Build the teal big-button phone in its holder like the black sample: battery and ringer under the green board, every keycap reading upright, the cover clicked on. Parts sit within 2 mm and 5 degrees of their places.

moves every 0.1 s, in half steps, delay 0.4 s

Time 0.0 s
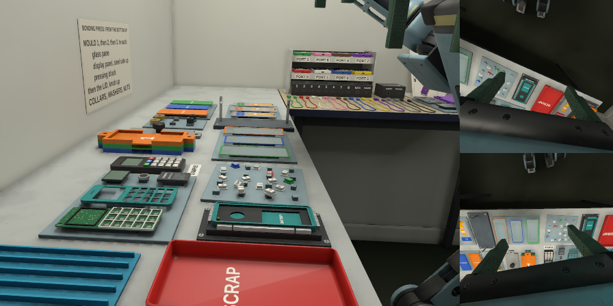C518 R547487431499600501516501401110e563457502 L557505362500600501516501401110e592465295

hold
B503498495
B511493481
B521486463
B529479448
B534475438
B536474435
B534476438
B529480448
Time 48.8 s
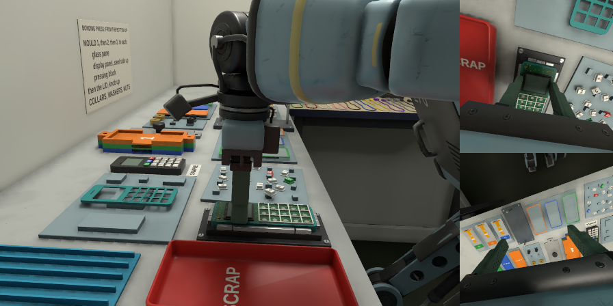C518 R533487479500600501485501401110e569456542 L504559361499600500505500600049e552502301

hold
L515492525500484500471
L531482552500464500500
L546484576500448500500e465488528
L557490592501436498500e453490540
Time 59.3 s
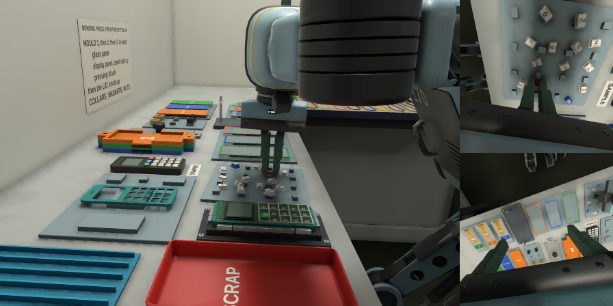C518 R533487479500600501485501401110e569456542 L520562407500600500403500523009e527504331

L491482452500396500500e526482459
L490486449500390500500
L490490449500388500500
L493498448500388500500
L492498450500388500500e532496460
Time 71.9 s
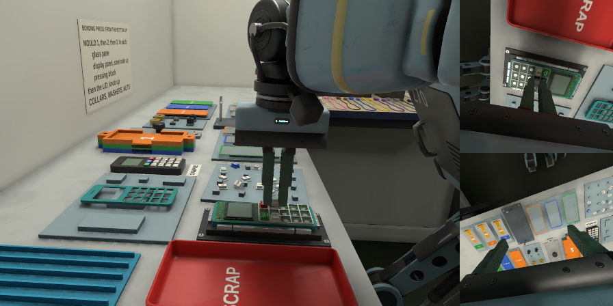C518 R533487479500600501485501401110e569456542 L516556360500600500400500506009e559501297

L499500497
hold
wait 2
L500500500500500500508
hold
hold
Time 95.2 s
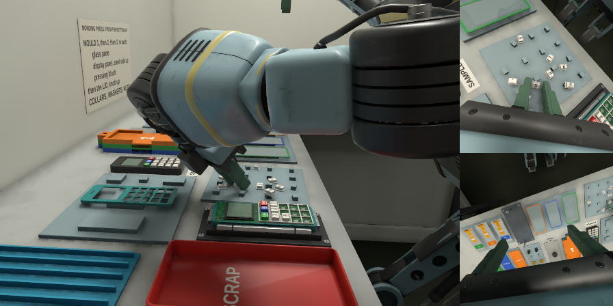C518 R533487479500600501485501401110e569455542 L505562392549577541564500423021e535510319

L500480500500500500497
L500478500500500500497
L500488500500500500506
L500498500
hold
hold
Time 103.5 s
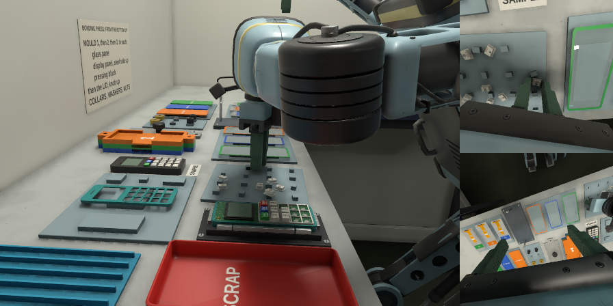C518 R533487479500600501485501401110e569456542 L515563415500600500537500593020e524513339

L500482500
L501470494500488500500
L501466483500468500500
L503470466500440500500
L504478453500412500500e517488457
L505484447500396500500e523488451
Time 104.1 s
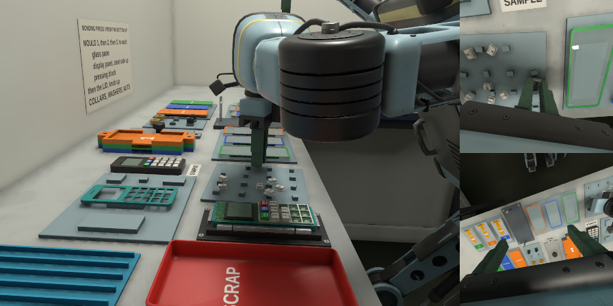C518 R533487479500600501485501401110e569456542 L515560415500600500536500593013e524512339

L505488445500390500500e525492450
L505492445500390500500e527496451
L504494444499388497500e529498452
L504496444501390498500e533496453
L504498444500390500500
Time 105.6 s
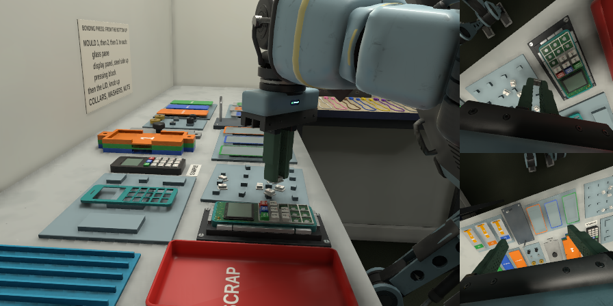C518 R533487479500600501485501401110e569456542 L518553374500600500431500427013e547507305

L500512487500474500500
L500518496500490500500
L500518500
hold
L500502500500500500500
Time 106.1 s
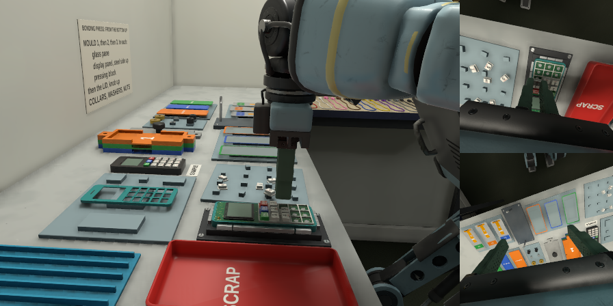C518 R533487479500600501485501401110e569455542 L519555365500600500492500400013e557507298

hold
hold
L500500500500500500510
L500500500500500500508
hold
hold
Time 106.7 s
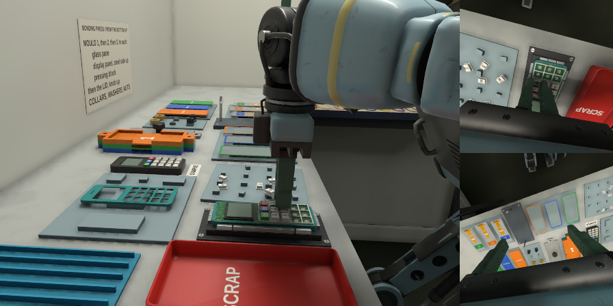C518 R533487479500600501485501401110e569455542 L519557364500600500494500400013e557507298

L500496500
L500488500
L499482511500512500500
L500480533500532500500e472494518
L501482560500560500500e451496535
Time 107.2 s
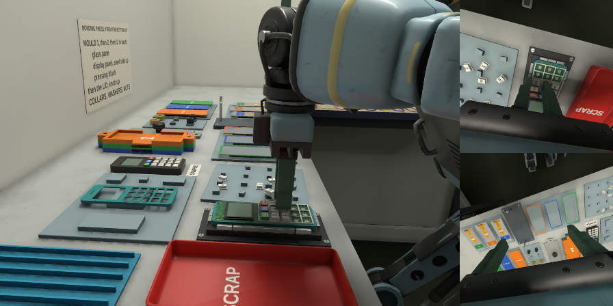C518 R533487479500600501485501401110e569455542 L519557364500600500494500400021e557507298

L501488584500586500500e430504556
L502498600498602499500e419512570
L502506605500606500500e422512578
L501518593500596500500
L502532572500574500500
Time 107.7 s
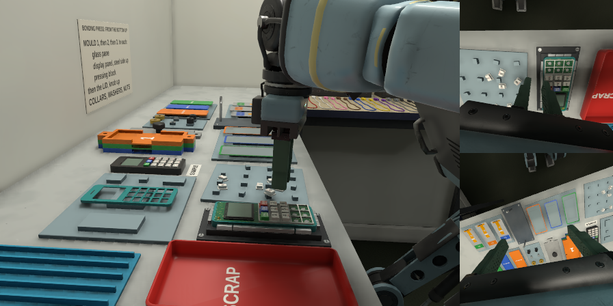C518 R533487478500600501485501401110e570455542 L519553373500600500463500407021e552506302

L501530545502546501500
L501516518502520501500
hold
L500500500
hold
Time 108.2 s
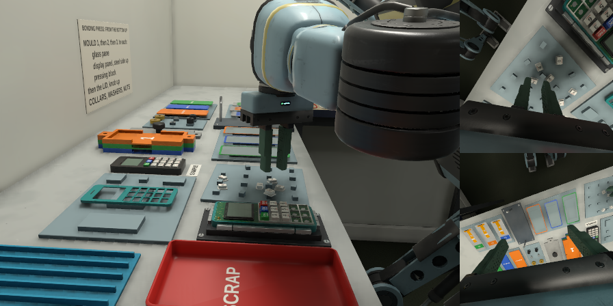C518 R533487479500600501485501401110e569456542 L519557397500600499407500464021e533510321

L500506500
L499516502
L499520502
L498518499
L498512499
L500504500
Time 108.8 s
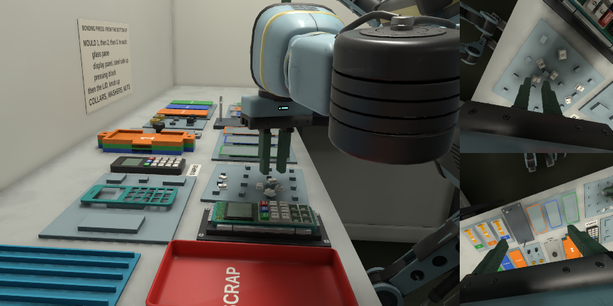C518 R533487479500600501485501401110e569456542 L519559398500600500405500468021e532512322

hold
hold
hold
L500500500500500500489
hold
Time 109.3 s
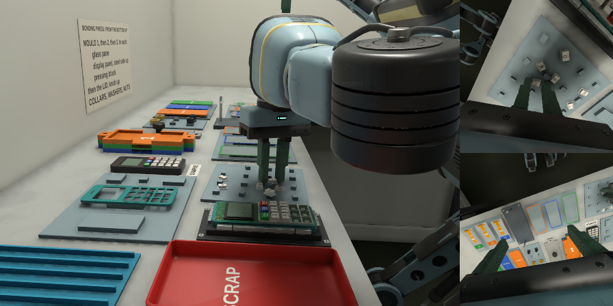C518 R533487479500600501485501401110e569456542 L519563398500600500405500468021e533514323

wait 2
L500494500
L500482500500500500497
L501468487500490500497
L503458464500472500497
L504460434500448500506
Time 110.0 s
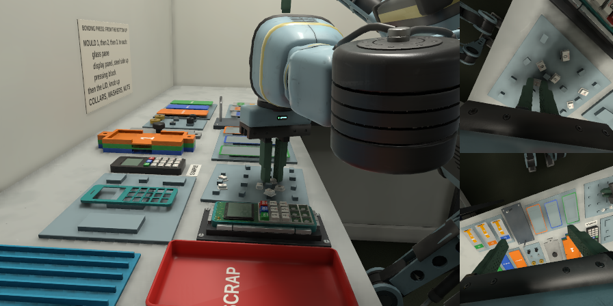C518 R533487479500600501485501401110e569456542 L519563398500600500405500468013e533514323

L505472408500426500500
L506486391501414498500e581478414
L508496387499410497500e592478415
L507502393498414499500
L507506404500422500500
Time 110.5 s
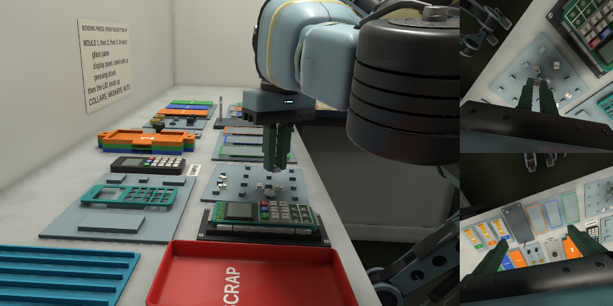C518 R533487479500600501485501401110e569456542 L520554391500600500414500449013e537510316

L504510425500440500500
L501510450500460500500
L501514474498478499500
L500520491
L499518497500498500500
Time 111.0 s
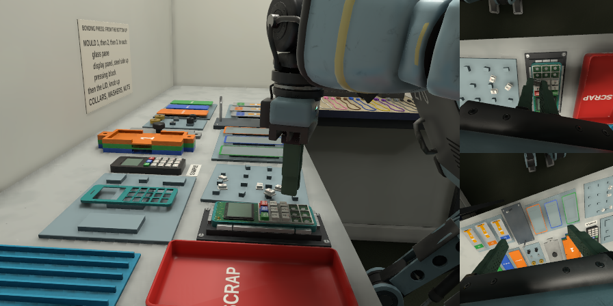C518 R533487479500600501485501401110e570455542 L522553363500600500475500403013e560505296

hold
hold
hold
L499500502
hold
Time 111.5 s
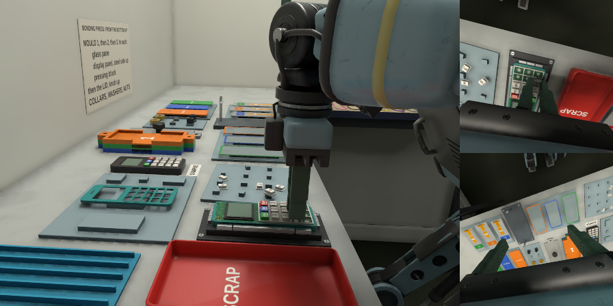C518 R533487479500600501485501401110e570455542 L522557355500600500495500400013e567505293

L499500502
hold
hold
hold
L500500500500500500510
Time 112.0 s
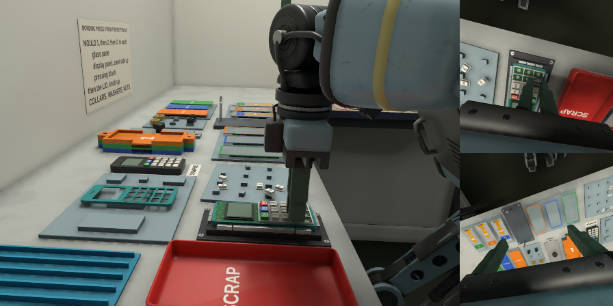C518 R533487479500600501485501401110e570455542 L522557355500600500495500400013e567505293

L500500500500500500508
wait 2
L500496500
L500488500
L497482512
L493480534500502500500
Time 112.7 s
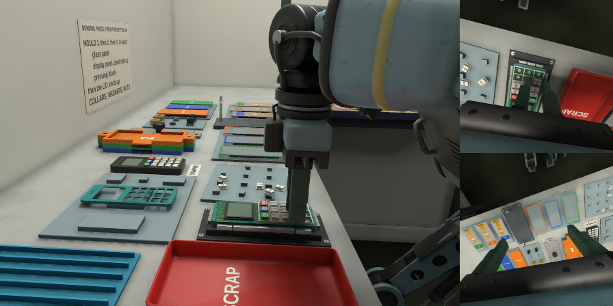C518 R533487479500600501485501401110e570455542 L522557355500600500495500400021e566505293

L484484563
L478490591500504500500e409512559
L474496609500506500500e400512573
L472504613500506500500e403516585
L475518601500504500500e421518580
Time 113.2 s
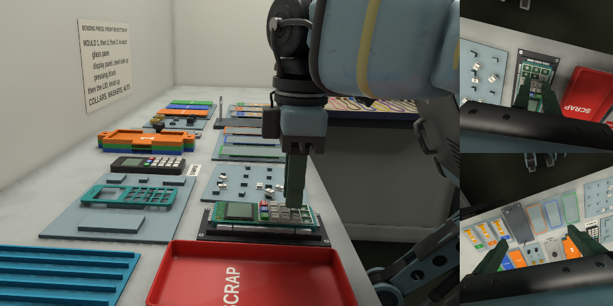C518 R533487478500600501485501401110e570455542 L521554360500600500494500400021e563505294

L482534578500504500500
L489530548
L497516521
hold
L500500500
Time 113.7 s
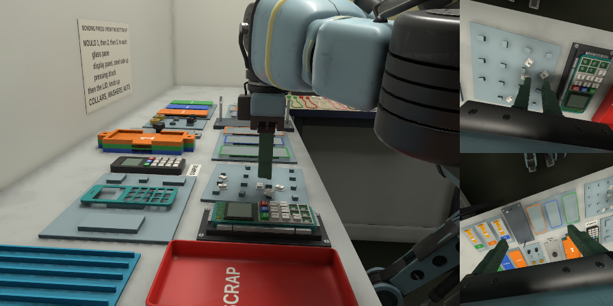C518 R533487479500600501485501401110e569455542 L514555387501600500490500401021e539509313

hold
L500506500
L500516500
L498520499
L498518499
L500510500
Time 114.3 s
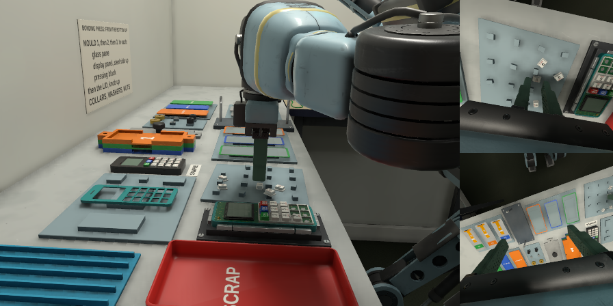C518 R533487479500600501485501401110e570455542 L513559392500600500489500401021e535511319

hold
hold
hold
L500500500500500500489
hold
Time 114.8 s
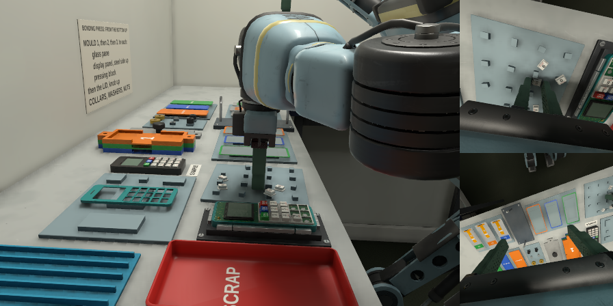C518 R533487479500600501485501401110e569455542 L513562392500600500489500401021e536513319

hold
hold
L500494500
L500482500
L502470496499512502500
L503466488499534502500
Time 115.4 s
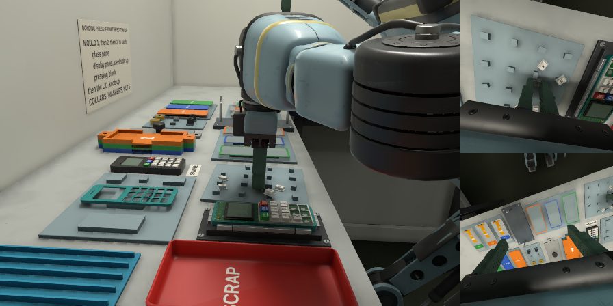C518 R533487479500600501485501401110e569455542 L513563392500600500489500401013e536513318

L506470477500562500500
L511476467501588498500
L511482461500606500500e527482466
L512488459498612499500e527482466
L514492460498610499500e529490467
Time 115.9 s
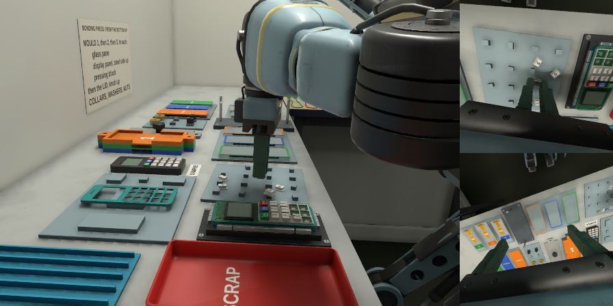C518 R533487479500600501485501401110e569455542 L513556390500600500472500404013e536511318

L514496460498612499500e533496467
L511498461500610500500e535494468
L511500461500608500500e533492471
L513502462500606500500e537496468
L510500463500606500500e535494472
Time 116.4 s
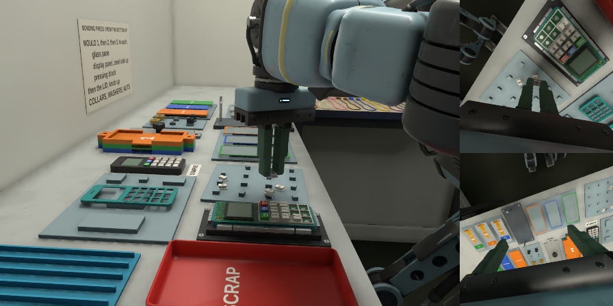C518 R533487479500600501485501401110e569456542 L517553380500600500405500469013e543507309

L510502463500606500500
L513504462498606499500
L512504464500604500500
L511506467500596500500
L509506471500582500500
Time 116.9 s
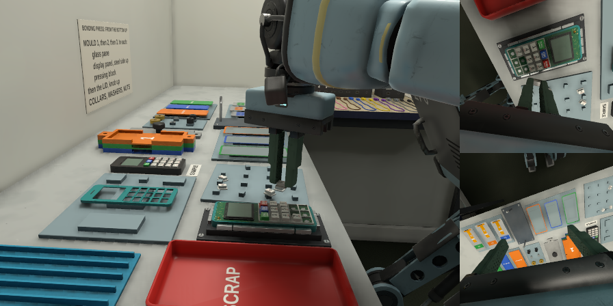C518 R533487479500600501485501401110e570455542 L520553369500600500422500562013e552506301

L507508479500558500500
L503510488500534500500
L500516496500516500500
L501518498
L500512500
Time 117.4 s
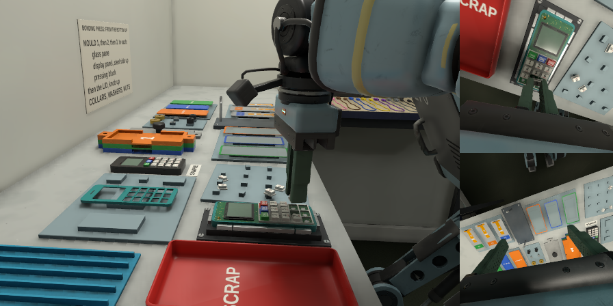C518 R533487479500600501485501401110e569455542 L523554361500600500495500600013e561505295

hold
hold
L500500500500500500510
L500500500500500500505
hold
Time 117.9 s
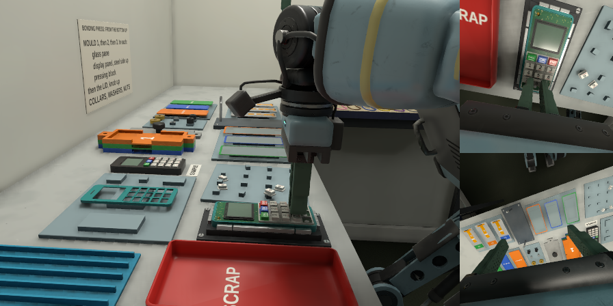C518 R533487479500600501485501401110e569455542 L523557360500600500506500600013e563506294

L500494500
L500486500
L499484506500486500500
L500484515500464500500e486494507
L499488526500436500500e477494511
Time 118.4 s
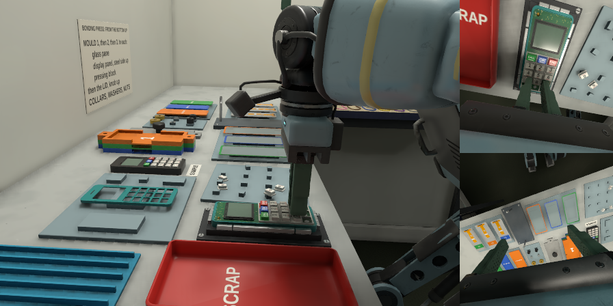C518 R533487479500600501485501401110e569455542 L523557360500600500506500600018e563506294

L497490534500414500500
L498494539500402500500
L499496541500398500500
L499498541500398500500
L499498539500398500500e463502527
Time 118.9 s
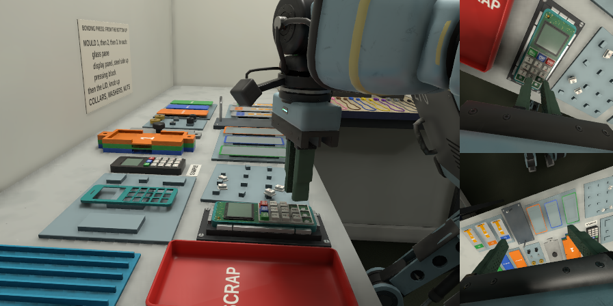C518 R533487479500600501485501401110e570455542 L523553364500600500472500596018e561504296

L498500539500398500500e466500526
L497502540500396500500e465504528
L499504541500396500500e467506529
L499506539500396500500
L499508541502398501500
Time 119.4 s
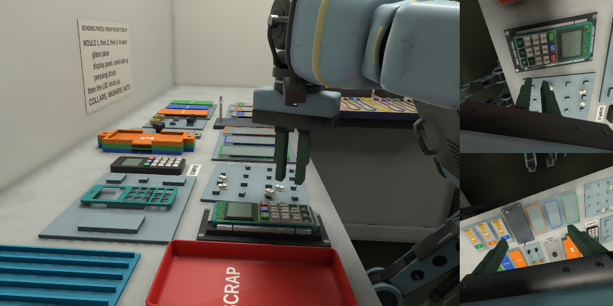C518 R533487479500600501485501401110e569455542 L523553374500600500406500535018e551506302

L499514539502398501500
L497520534500412500500
L499526526501432498500e483512523
L500522515501460498500e491506509
L499508506502484501500
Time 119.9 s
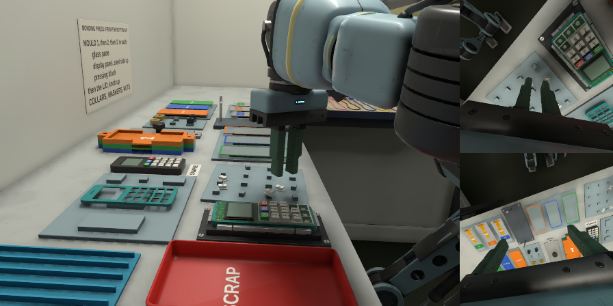C518 R533487479500600501485501401110e570455542 L522554385500600500417500444018e542508311

hold
hold
L498510499
L498520499
L501520498
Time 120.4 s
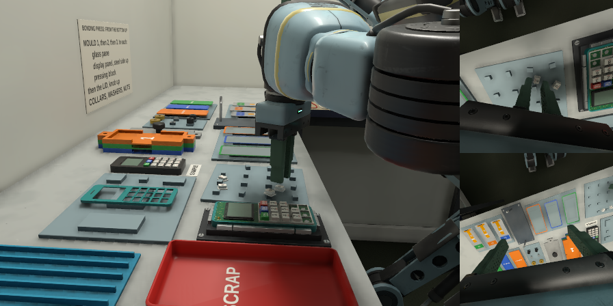C518 R533487479500600501485501401110e569455542 L522559390500600500448500415018e538511315

L500514500
hold
hold
hold
L500500500500500500490
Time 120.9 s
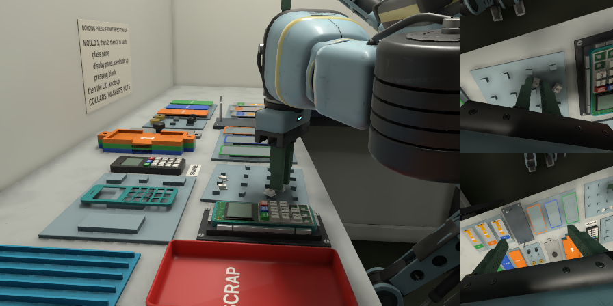C518 R533487479500600501485501401110e569455542 L522562390500600500448500415018e538512315

hold
hold
hold
L500494500
L500482500500500500497
L502468492499510502500
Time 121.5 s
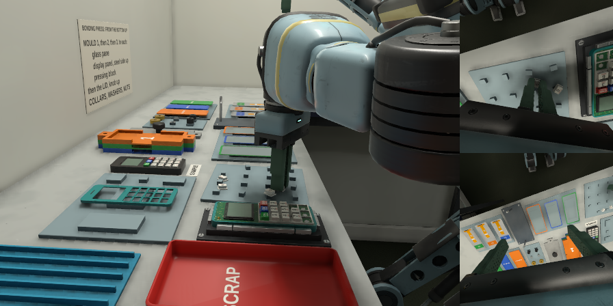C518 R533487479500600501485501401110e569455542 L522562390500600500448500415009e538513315

L501458478499526502500
L502462461498546499500
L504474444498566499500
L502484435500578500500
L503494431501582498500
L503502435500580500500
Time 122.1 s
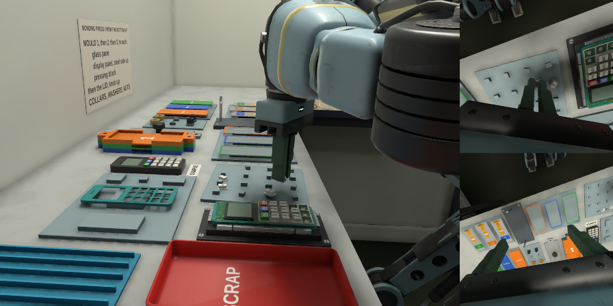C518 R533487479500600501485501401110e569455542 L522556388499600500440500420008e539510313

L503506442500572500500
L502510457498554499500
L501512470498536499500
L500514485500520500500
L501518494500508500500
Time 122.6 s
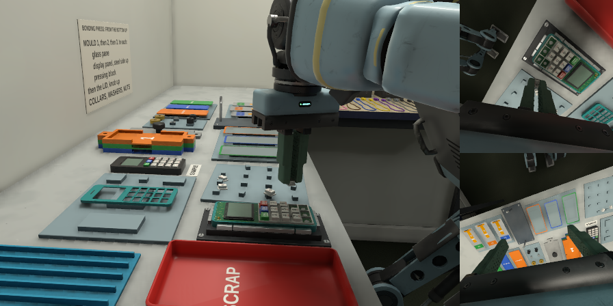C518 R533487478500600501485501401110e570455542 L523553371500600500403500475008e552507301

L501518498e503498497
hold
hold
L500500500500500500500
hold
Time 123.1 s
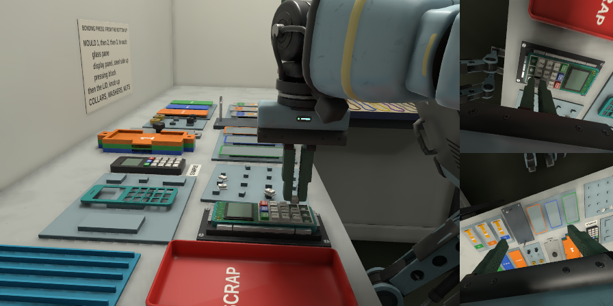C518 R533487479500600501485501401110e570455542 L523556364500600500400500505008e559507297

L499500502
hold
L497502501
hold
L500500500
hold
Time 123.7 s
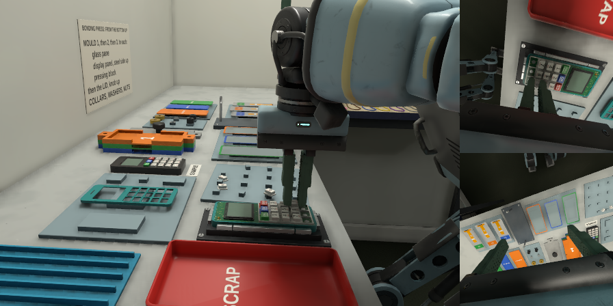C518 R533487479500600501485501401110e569455542 L523557364500600500400500505008e559506297

hold
L500500500500500500512
hold
hold
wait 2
L500494500
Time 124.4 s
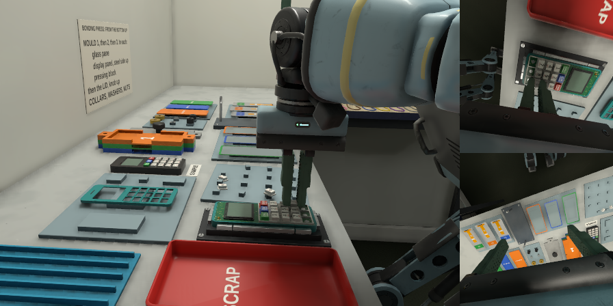C518 R533487479500600501485501401110e570455542 L523557364500600500400500505011e559506297

L500486500500502500500
L496480514500518500500
L490478531500538500500
L480484553500564500500
L475496568500586500500e432506552
L477516564500584500500
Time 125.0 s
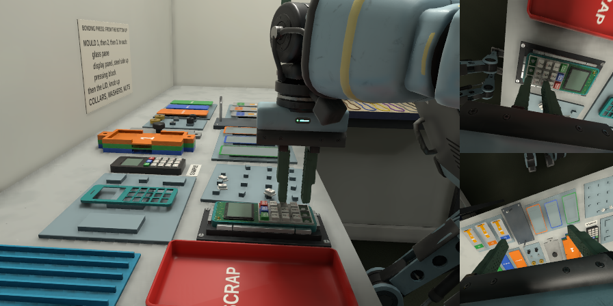C518 R533487479500600501485501401110e570455542 L523556365500600500400500507020e559506297

L482532549500564500500
L489528528500536500500
L498512510502514501500
hold
hold
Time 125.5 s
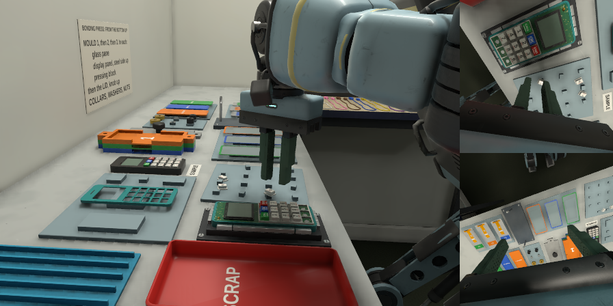C518 R533487479500600501485501401110e569456542 L517555379500600500424501565020e545507307

L500512500
L498520499
L498516499
L500506500
hold
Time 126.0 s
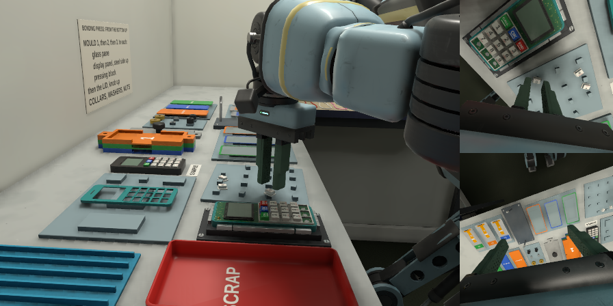C518 R533487479500600501485501401110e569456542 L517558381500600500432500573020e543509309

hold
L500500500500500500489
hold
hold
hold
L500498500
